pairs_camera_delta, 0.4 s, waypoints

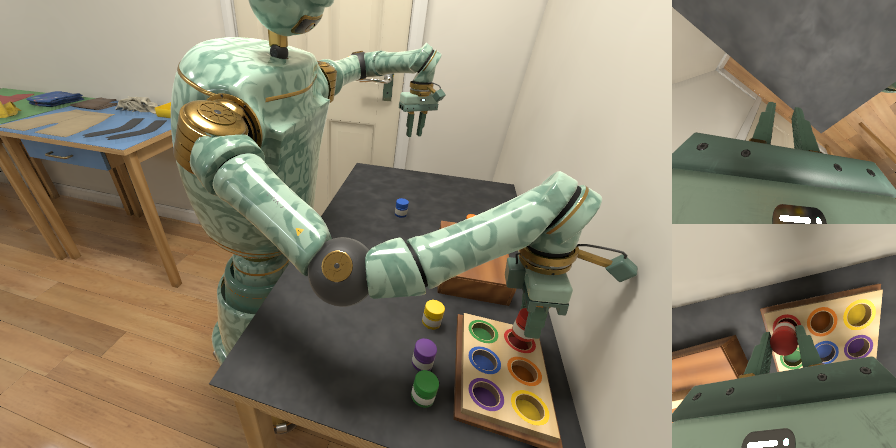R 314 155 529, 14 85 51, -29 53 -79, 33. L 254 -297 1061, -2 82 57, -98 11 -18, 24. Base. Camera 1298, 1 -83 -56

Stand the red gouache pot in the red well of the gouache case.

R: position x=-1 y=+8 z=+2 rotation rx=+0.0 ry=+0.1 rz=+0.0 grip=-5 | L: position x=+0 y=+0 z=+0 | base forward=+0 left=+0 turn_left=+0.0
